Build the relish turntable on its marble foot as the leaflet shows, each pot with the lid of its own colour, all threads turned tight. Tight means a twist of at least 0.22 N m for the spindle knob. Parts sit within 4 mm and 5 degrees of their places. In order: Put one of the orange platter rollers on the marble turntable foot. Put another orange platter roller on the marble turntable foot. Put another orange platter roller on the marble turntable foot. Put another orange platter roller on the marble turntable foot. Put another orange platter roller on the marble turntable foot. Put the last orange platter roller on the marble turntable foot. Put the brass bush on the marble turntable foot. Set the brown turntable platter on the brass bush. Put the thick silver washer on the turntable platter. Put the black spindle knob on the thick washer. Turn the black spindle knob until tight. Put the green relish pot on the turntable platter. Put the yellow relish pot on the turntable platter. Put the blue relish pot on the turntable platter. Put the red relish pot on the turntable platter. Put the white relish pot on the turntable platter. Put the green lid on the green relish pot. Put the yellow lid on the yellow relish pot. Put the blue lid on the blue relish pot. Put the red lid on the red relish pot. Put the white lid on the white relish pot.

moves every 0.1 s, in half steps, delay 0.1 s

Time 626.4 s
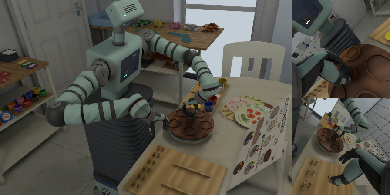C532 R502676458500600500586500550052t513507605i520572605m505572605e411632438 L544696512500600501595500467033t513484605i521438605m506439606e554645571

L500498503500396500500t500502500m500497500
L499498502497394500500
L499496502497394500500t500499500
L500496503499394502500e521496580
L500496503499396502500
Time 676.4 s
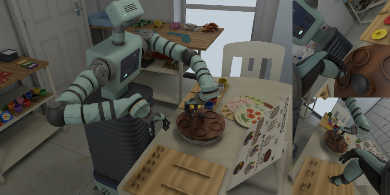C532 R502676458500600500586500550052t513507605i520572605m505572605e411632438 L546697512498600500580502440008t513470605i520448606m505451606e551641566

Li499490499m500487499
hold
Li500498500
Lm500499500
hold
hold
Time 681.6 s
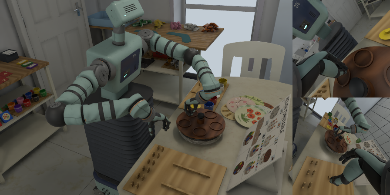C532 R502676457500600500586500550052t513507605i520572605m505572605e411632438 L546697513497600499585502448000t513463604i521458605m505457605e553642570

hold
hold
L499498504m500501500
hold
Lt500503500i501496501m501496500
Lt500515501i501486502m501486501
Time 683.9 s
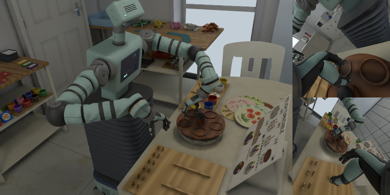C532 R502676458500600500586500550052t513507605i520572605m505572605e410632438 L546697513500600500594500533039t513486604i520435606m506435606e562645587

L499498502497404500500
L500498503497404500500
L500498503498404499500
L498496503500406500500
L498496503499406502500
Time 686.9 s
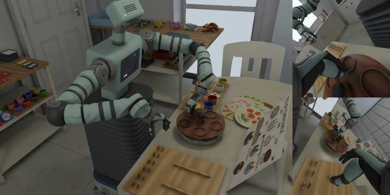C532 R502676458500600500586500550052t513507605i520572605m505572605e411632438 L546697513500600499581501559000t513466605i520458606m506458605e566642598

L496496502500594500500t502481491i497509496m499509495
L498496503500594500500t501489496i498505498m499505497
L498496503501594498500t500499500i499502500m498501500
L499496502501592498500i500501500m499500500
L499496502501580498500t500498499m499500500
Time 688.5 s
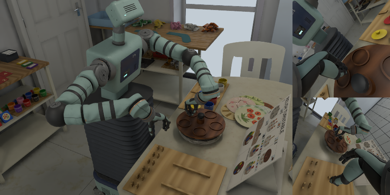C532 R502676458500600500586500550052t513507605i520572605m505572605e411632438 L546697512498600500580502440000t513465604i520457605m505458605e551641566

Li499482499m500485499
Li499489499m500487500
hold
Lm500496500
hold
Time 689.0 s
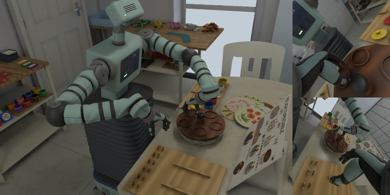C532 R502676458500600500586500550052t513507605i520572605m505572605e411632438 L546697512498600500580502440037t513485605i520436606m505436605e551641566

hold
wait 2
L492490504500484497500
L488482506501468496500
L491476506500464497500
L494474505498464499500
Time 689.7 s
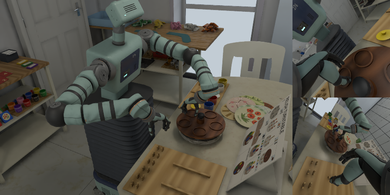C532 R502676457500600500586500550052t513507605i520572605m505572605e411632438 L545695513500600500586500450038t513486605i520435606m505435605e553641569

L495474504500464500500
L498478503499462502500
L500488503499454502500
L500494503500442500500
L499496504500424500500
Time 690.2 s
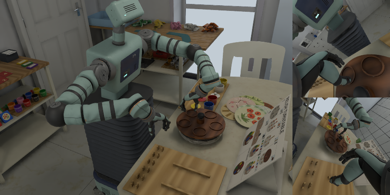C532 R502676457500600500586500550052t513507605i520572605m505572605e411632438 L544690513501600500599499486038t513486605i520435606m505435605e559639578

L499498504499408502500
L500498503497402500500e526496579
L500498503498400499500
L498498503499400502500
L498496503499400502500
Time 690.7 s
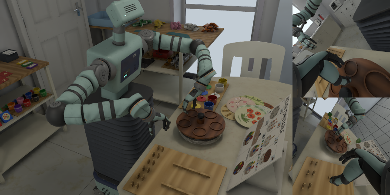C532 R502676458500600500586500550052t513507605i520572605m505572605e410632438 L544690513501600501575498566039t513486605i520435606m505435605e566639598

L499496502498400499500
L498498503498400499500
L498498503499400502500
L500496500497402500500
L501494498497416498500
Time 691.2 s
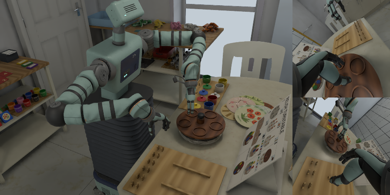C532 R502676458500600500586500550052t513507605i520572605m505572605e411632438 L544690513499600502490498600039t513486605i520435606m505435605e567629603

L503494500498434499500
L507496500500458500500
L511498498500476500500
L521498498501478498500
L528498496501476498500
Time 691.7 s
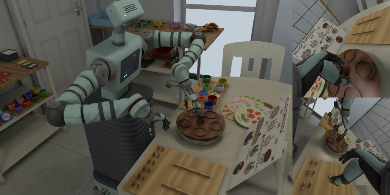C532 R502676457500600500586500550052t513507605i520572605m505572605e411632438 L545690512499600500441499581039t513486605i520435606m505435605e566629596

L530498493498474499500
L532498494498470499500
L531498495500470500500
L529498494500474500500
L522498497501480498500
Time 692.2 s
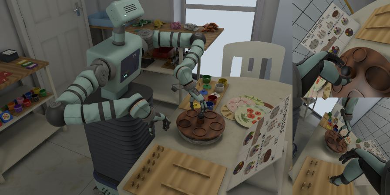C532 R502676458500600500586500550052t513507605i520572605m505572605e411632438 L554690510499600500422499562039t513486605i520435606m505435605e565628592

L516498499500486497500
hold
L500498503500498500500
hold
L500496503
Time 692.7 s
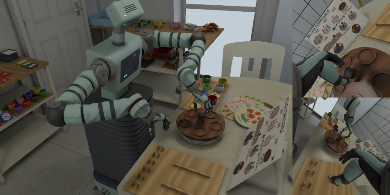C532 R502676458500600500586500550052t513507605i520572605m505572605e411632438 L558690509500600500415500553039t513486605i520435606m505435605e565628590

L500498503t500502500i500498500m500498500
L499510502
L499522502m500498500
L498526503
L498524503
L498514503
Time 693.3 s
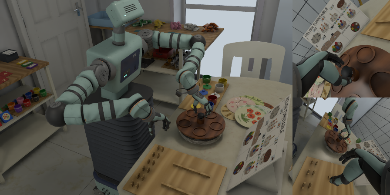C532 R502676458500600500586500550052t513507605i520572605m505572605e411632438 L558695509500600501415500553042t513488605i520433606m506433605e564631589

hold
hold
hold
Lt500494500i500505500m500505500
hold
Li500506500m500505500
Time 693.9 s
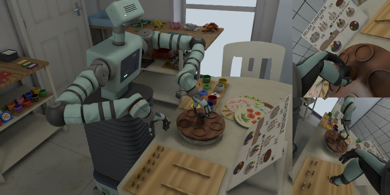C532 R502676458500600500586500550052t513507605i520572605m505572605e411632438 L558697509500600501415500553040t513487605i520434606m506434605e564632589

Lt500495500i500506500m500505500
Lt500496500i500506500m500505500
Lt500501500i500506500m500505500
Lt500494499i500504499m500502499
Lt501481495i499509497m500507497
Lt503470489i498514495m499511495
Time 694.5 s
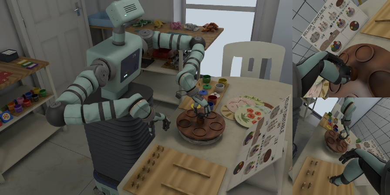C532 R502676458500600500586500550052t513507605i520572605m505572605e411632438 L558697509500600500415500553028t513482605i520442606m506441605e564632589

Lt503469488i498516495m499513495
L495496504t503469488i497517495m499514495
L486496505499500502500
L478496506i497518494
L472496507t504473489m500516493
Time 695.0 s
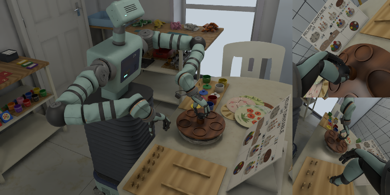C532 R502676457500600500586500550052t513507605i520572605m505572605e411632438 L557697509500600500415500553025t512477604i520440606m504439605e564632589

L466496510t504475490i498522493m501519493
L463496510
L467496508
L468496506
L470496507
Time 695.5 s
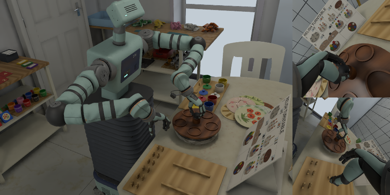C532 R502676458500600500586500550052t513507605i520572605m505572605e410632438 L551697511500600500415500553024t514476604i522440606m506438605e564632588

L468496509
L467496508
L467496508
L474496508
L486496505
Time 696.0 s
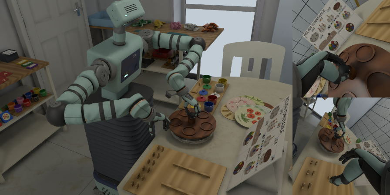C532 R502676458500600500586500550052t513507605i520572605m505572605e410632438 L545697512500600500415500553024t513476604i522440606m506438606e563632586

hold
L495496504
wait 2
L499496502
L502496501
L502496501
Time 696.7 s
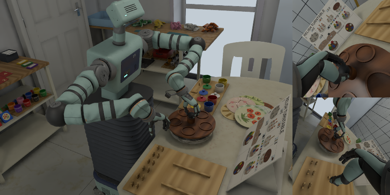C532 R502676458500600500586500550052t513507605i520572605m505572605e410632438 L545697512500600500415500553024t513477604i522441606m506439605e563632586

L503496500500502500500
L502496501500510500500
L500496503500518500500t504473491i496515495m499513495
L500496503500522500500t503470488i496516494m499514494
L500496503500524500500
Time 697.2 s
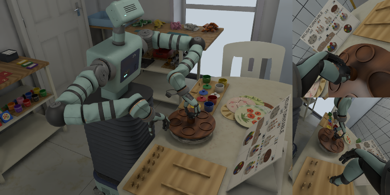C532 R502676458500600500586500550052t513507605i520572605m505572605e411632438 L546697511500600500419499559025t515480605i521443606m506442605e564633588

L500496503498522499500
L499496502497522500500
L499496502499524502500
L499496502500522500500t497470488m500512495
L497496500500516500500t495470488
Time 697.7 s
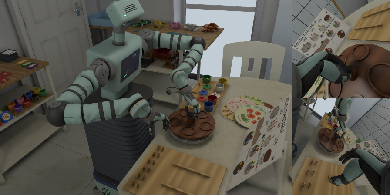C532 R502676458500600500586500550052t513507605i520572605m505572605e411632438 L546697511499600500434499575024t519480604i519443605m505444605e565634593

L497496500500512500500
L497496500500510500500
L497496500498508499500t494470488
L496496499498508499500
L496496499500508500500
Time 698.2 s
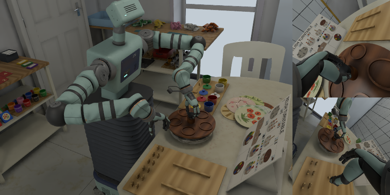C532 R502676458500600500586500550052t513507605i520572605m505572605e411632438 L546697512500600500442500581024t518480604i519442605m505444604e566634595

L496496499500508500500
L496496499500510500500t493470488
L496496499499510502500
L496496499499508502500
L497496500500498500500
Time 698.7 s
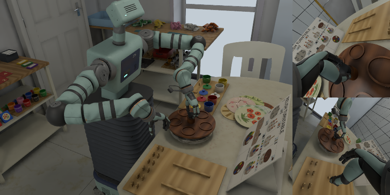C532 R502676458500600500586500550052t513507605i520572605m505572605e411632438 L547697512499600500448500585024t517480604i519442605m505445604e566634597

Lt493470488m500510496
hold
hold
hold
L496496499500508500500t493471488i499518494
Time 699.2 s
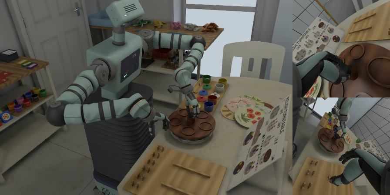C532 R502676458500600500586500550052t513507605i520572605m505572605e411632438 L546697512499600500447500585024t515480604i519442605m504445604e566634597

L494496498500516500500
L493496500500518500500
L493496500500518500500
L497496500500500500500
hold
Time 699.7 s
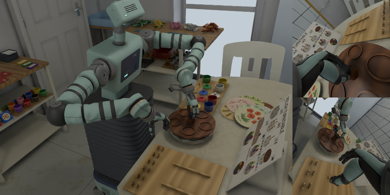C532 R502676458500600500586500550052t513507605i520572605m505572605e411632438 L547697512500600500455500590024t514480604i519442605m504445604e567634598

hold
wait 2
Lt496471489i499517495m501509496
Lt496486496i500508498m501504498
Lt500501500i499500500m499500500
Li499499500m499499500
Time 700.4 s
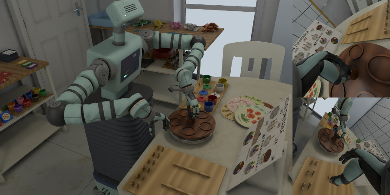C532 R502676458500600500586500550052t513507605i520572605m505572605e411632438 L547697512500600500452500588024t513480604i520442606m505445604e566634598

Lt500501500i500498500m500498500
Lt499501500i500498500m500497500
Lt500502500i500497500m500497500
Lt500507499i500493499m501490500
Lt500506500i500494500m501489501
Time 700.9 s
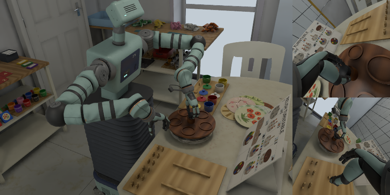C532 R502676458500600500586500550052t513507605i520572605m505572605e410632438 L546697511500600500453500588032t513484605i519438606m504441605e566634598

Lt499503500m501494501
Li501499500m501499500
hold
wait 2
L499478504t500503500i500497500m500497500
L500460507t500508500i500491500m500491500
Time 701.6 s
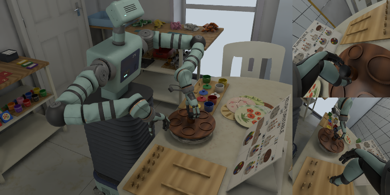C532 R502676458500600500586500550052t513507605i520572605m505572605e411632438 L546696511500600500453499588043t512489604i520433605m506433605e566634598

L505454524500504500500t500512500i500488500m500488500
L514456545500508500500
L525470571500512500500
L532488591500514500500
L534502599500516500500
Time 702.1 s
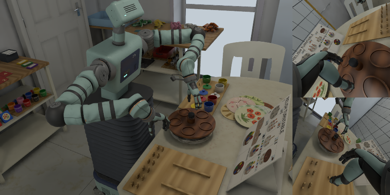C532 R502676458500600500586500550052t513507605i520572605m505572605e411632438 L551687523500600500460500591067t512500605i520421605m506421605e568627610

L535508600500516500500
L535510600502516501500
L534510599502516501500
L532510598500516500500e460472588
L534510599500516500500
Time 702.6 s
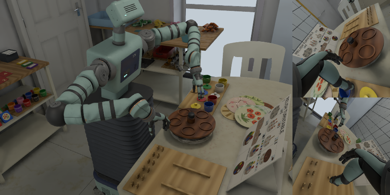C532 R502676458500600500586500550052t513507605i520572605m505572605e411632438 L560690550500600500474500597067t512501604i520421605m506421605e562624641

L535510598502516501500
L535510598502516501500
L533510597501518498500
L533510597501518498500
L532510598502518501500
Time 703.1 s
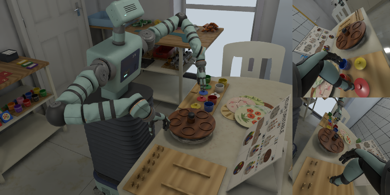C532 R502676458500600500586500550052t513507605i520572605m505572605e411632438 L570693577500600500489500599067t512501604i520421605m506421605e549616661

L534510599502518501500
L533508597500518500500
L532510595500518500500
L533510597500516500500
L531508593501516498500
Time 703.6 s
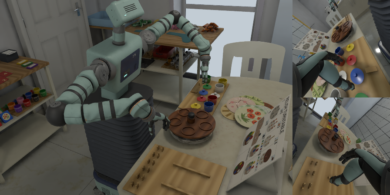C532 R502676458500600500586500550052t513507605i520572605m505572605e411632438 L580697604499600500505500600067t512501604i520421605m506421605e540614669

L523506569501512498500
L514504545500508500500
L511502536502506501500e499514504
L511502533503506500500e493530512
L510502534501506498500e492534514
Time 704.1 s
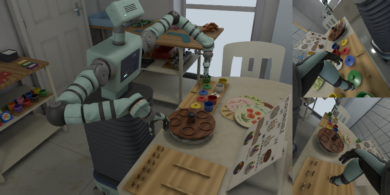C532 R502676458500600500586500550052t513507605i520572605m505572605e411632438 L586698619500600500514500599067t512501604i520421605m506421605e538616671

L515506551500508500500e493540512
L523516569500512500500e497556510
L523526569500512500500e501560508
L514530548500508500500e500556503
L506526522501506498500e503544500
